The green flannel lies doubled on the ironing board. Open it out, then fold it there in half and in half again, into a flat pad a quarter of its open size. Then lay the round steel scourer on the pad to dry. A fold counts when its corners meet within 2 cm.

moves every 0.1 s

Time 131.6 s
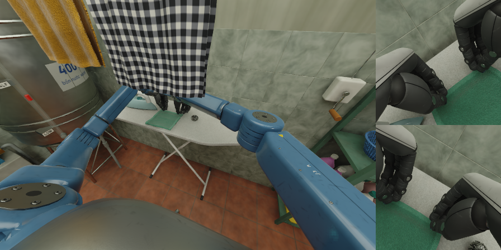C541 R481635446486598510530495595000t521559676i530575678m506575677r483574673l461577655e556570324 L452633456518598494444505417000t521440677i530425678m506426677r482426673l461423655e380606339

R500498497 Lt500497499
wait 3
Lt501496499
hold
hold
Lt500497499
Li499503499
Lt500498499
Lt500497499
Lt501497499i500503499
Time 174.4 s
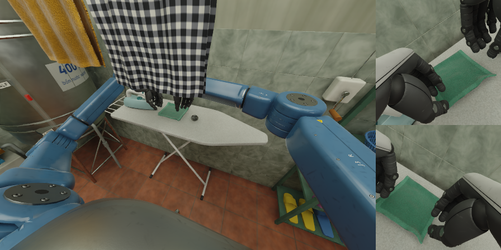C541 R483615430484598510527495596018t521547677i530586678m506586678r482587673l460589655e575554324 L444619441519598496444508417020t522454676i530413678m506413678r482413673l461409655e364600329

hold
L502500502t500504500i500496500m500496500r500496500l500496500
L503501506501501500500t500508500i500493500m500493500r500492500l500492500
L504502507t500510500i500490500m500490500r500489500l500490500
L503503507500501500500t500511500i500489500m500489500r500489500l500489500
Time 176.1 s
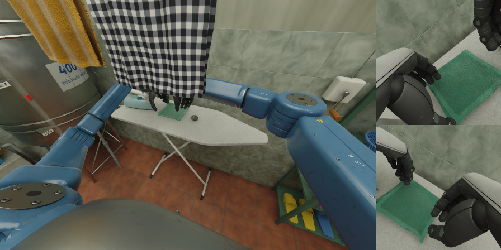C541 R483615430484598510527495596018t521547677i530586678m506586678r482587673l460589655e575554324 L448625455518598497439508421097t521493676i530375678m506374678r482374673l461372654e377603338

L503502507501501500500
L503502507
L503502507501501500500
L503502507
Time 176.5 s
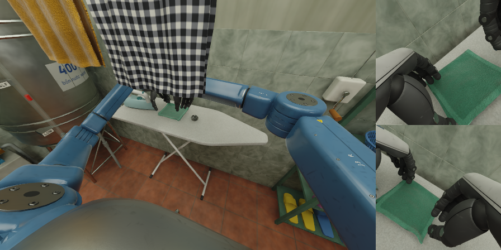C541 R483615430484598510527495596018t521547677i530586678m506586678r482587673l460589655e575554324 L449626459518598497438509422097t521493676i530375678m506374678r482373673l461371654e380603341

L503502507501501501500
L503502507501502501500
L504502507
L503503506
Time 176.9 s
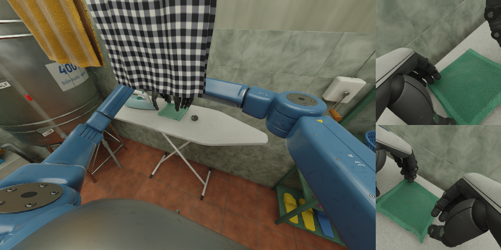C541 R483615430484598510527495596018t521547677i530586678m506586678r482587673l460589655e575554324 L450628462517598497436509424097t521493676i530375678m506374678r482373673l461371654e384603344

L501505503501500500500
L500509500
L500511498
L501511498501500499500
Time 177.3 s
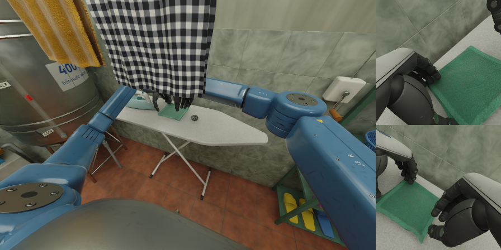C541 R483615430484598510527495596018t521547677i530586678m506586678r482587673l460589655e575554324 L450632464517598497436509424097t521493676i530375678m506374678r482373673l461371654e385604343

L501508499
L501506498
L500502498501500500500
hold
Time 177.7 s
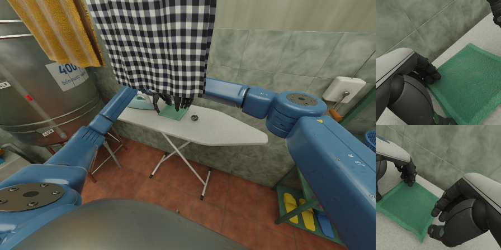C541 R483615430484598510527495596018t521547677i530586678m506586678r482587673l460589655e575554324 L450635464518598498436510424097t521493676i530375678m506374678r482373673l461371654e385606342

hold
hold
L501501499499500500500t500501500i500499500
L502502500499499501500m500499500r500499500l500499500
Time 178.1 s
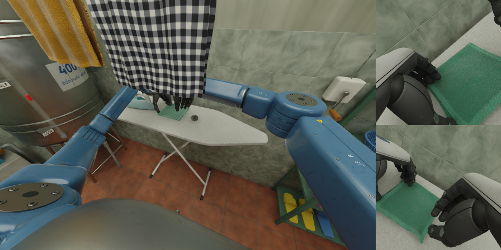C541 R483615430484598510527495596018t521547677i530586678m506586678r482587673l460589655e575554325 L450635464518598497436509424097t522493676i530374678m506374678r482373673l461371654e385606343

L502502501499499501500t499504500i500497500m500497500r500497500l500498499
L502501501500499501500t499502500i500499500m500499500r500499500l500499500
L502501501500498500500t500505501i500496500m500495501r500496500l500496499
L501500501501498500500t499502501i500499500m500497501r500499500l500497499
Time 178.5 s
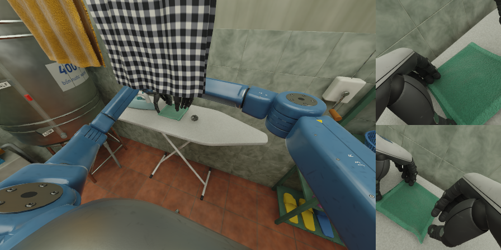C541 R483615430484598510527495596018t521547677i530586678m506586678r482587673l460589655e575554324 L450635465516599496438507422104t521497677i530371678m506371678r482370673l461368653e387605344

L501500501501498500500t500505500i500496500m500493500r501496500l500496498
L501501501500498500500
L501501501500498500500t500508499i500494500m500491499r500494500l499494498
L501501501i500497500m500494500r500497500l499494498
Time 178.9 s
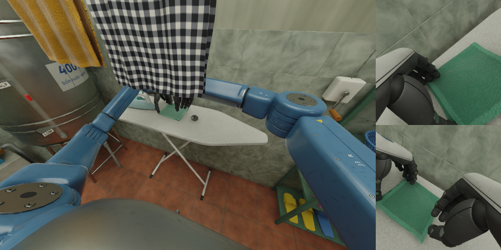C541 R483615430484598510527495596018t521547677i530586678m506586678r482587673l460589655e575554324 L451636466516599496440507420114t521501677i530366678m506364678r482366673l461367653e387605345

L501500501501499500500t500509499i500495500m500492500r500495500l499492497
L501500500501498500500i500498500m500496500r500498500l500496498
L501500500t499510499i500495500m500493500r500495500l500496498
L501500500500499500500
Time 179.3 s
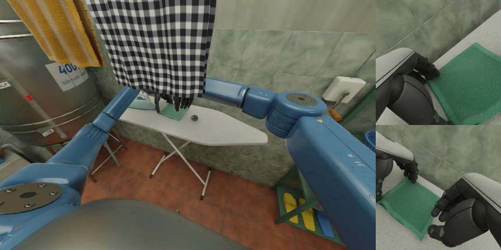C541 R483615430484598510527495596018t521547677i530586678m506586678r482587673l460589655e575554324 L451636467516599497441507419127t521508677i530361678m506358678r482361673l461363651e388605345

L500500500500499500500t500507499
L500500499t500502500i499500500m500498500l499498499
Lt500495501i499502500m500502500r500504500l499501501
Lt500494501
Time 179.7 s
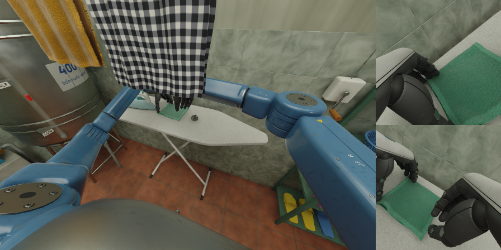C541 R483615430484598510527495596018t521547677i530586678m506586678r482587673l460589655e575554324 L451636468516599496442506419130t521509677i530361678m506355678r482361673l461363651e388605345

hold
hold
R501502500t500499500i500501500m500501500r500501500l501502500 L501494499t500494501i500501500m500502500
R501504502501499500500t500495500i500505500m500505500r500505500l501505500 L501488499t500490502i500504501m500503501
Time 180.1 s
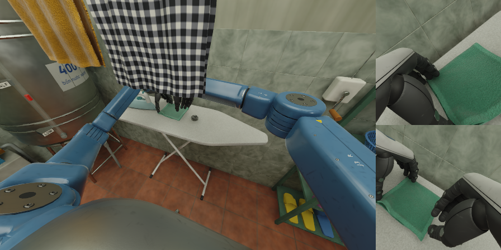C541 R483616430484598510527495596019t521546677i530587678m506587678r482588673l461590655e575554324 L451634468516599496442506419122t522504677i529363678m506358678r482364673l460363651e388604346

R501505502t500492500i500508500m500508500r500508500l500508500 L500486497t500491502i500504501m500503501r500501500
R501505502501499500500t500489500i500510500m500510500r500510500l500510500 L500487495t500493501i500504501m500503501l500501500
R500505502501499500500t500489500i500511500m500511500r500511500l500511500 L500491494501500499500m500502500
R501505502501498500500t500489500i500511500m500511500r500511500l500511500 L499495493502501499500t499510498i500496499m500500499l500497499
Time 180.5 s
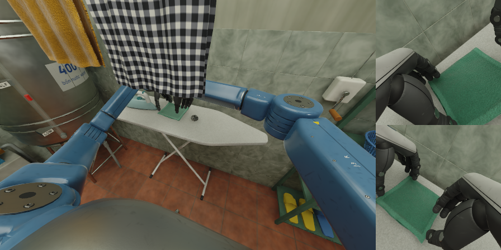C541 R483619432484598511526494596040t521536677i530597678m506597678r482598673l461601655e574556324 L451630466516599497442507419110t522496679i529367679m506361679r482364673l461364651e387603345

R501505503501498500500t500489500i500511500m500511500r500511500l500511500 L499497493t499508498i500499499m500502499r500504500l500499500
R501505503501499500500t500488500i500511500m500511500r500511500l500511500 L500497494501501499500t500502498i500503499m500506500r500507500l500503502
R500504502501499500500t500488500i500511500m500511500r500511500l500511500 L501497493t500493499i500509499m500509500r500510500l500507503
R500504502502499500500t500488500i500511500m500511500r500511500l500510500 L500498493501501499500t500490500i500510500m500511500r500511500l500508503
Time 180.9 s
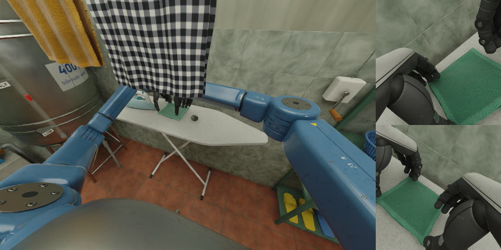C541 R483622434484598511523492597072t521520677i530613678m506613678r482614673l461617655e574557324 L451630464518598499441510420106t521498677i529372678m506368678r482373673l460367653e384605343

R501504502502499500500t500489500i500511500m500511500r500511500l500510500 L499497493t500490500i500510500m500511500r500511500l500508503
R501504501501499500500t500490500i500510500m500510500r500510500l501506500 L499498494501500499500t500490500i500511500m500511500r500511500l500508502
Lt500490500i500511500m500511500r500511500l500509501
Rl500503499 Lt500490500i501511500m500511500r500511500l500510500
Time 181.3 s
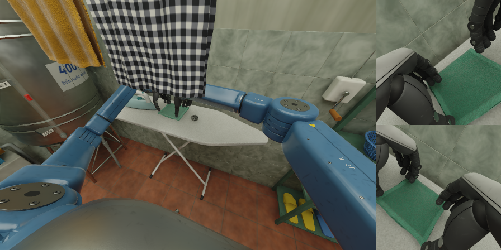C541 R483623435484598512522491597094t521509677i530624678m506624678r482625673l462625655e574558324 L451630462519598500441512420081t521486677i529385678m506382678r482387673l461379655e382606341

Lt500490500i501511500m500511500r500511500l500510500
L501498498t500490500i500511500m500511500r500511500l500510500
R501499499 Lt500490500i500511500m500511500r500511500l500510500
R500502501501499500500 L499498496t500490500i500510500m500511500r500505500l500511500
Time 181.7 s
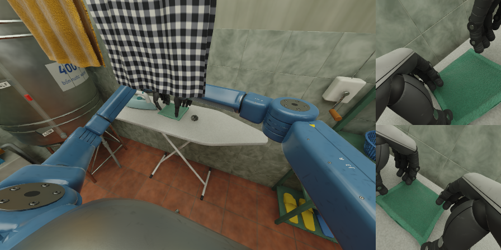C541 R483623435484598512522491597095t521508677i530625678m506625678r482626673l461628654e574558324 L451630462519598500441512420054t521474677i530399678m506396678r483401673l461392655e382605341

R499505504501498499500 L498498494501501499500t500490500i500505500m500505500r500504500l500510500
R499506504 L498497493t500491500i500504500m500505500l500504500
R500505503501499500500 L499497493501501499500t500496500m500504500l500504500
R502504502502499500500 L500497493501501499500i500501500m500501500l500502500
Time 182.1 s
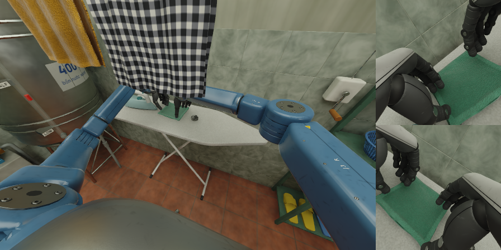C541 R482627437485598513519490598095t521508677i530625678m506625678r482626673l461628654e572560325 L450630460520598502440514421039t521465677i530404678m506403678r483403673l461399655e380606339

R502504503502498500500 L500498493501501499500t500495499i500503500m500502500
R501505502 L500498493501501499500t500498500i499500500
R501505502501499500500 L499498493501501499500t500499500i500499500
R501505502501499500500 L499497493501500499500i500499500
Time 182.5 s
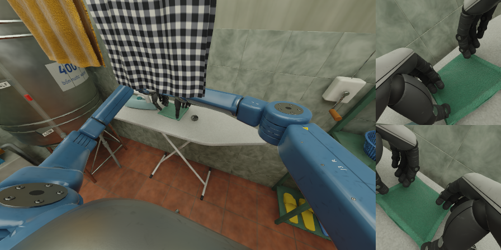C541 R482629439485598514517489598095t521508677i530625678m506625678r482626673l461628654e572562325 L450629458521598503439515422036t521462677i529405678m506404678r483403673l461400655e378607336

R501505503501499500500 L499497493501500499500
R500505502501499500500 L500498493501501499500
R500504502501498500500 L500498493501501499500
R501504503
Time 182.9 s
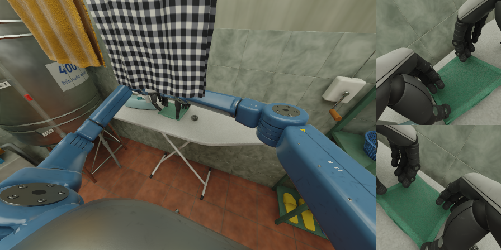C541 R482632441485598514515488598095t521508677i530625678m506625678r482626673l461628654e571563324 L450629456523597505439518423037t521463677i530405678m506404678r483403673l461401655e375608334

R502505502502499500500
R500507500e494513499
R501508499e492516500
R500507498501500500500e493517499
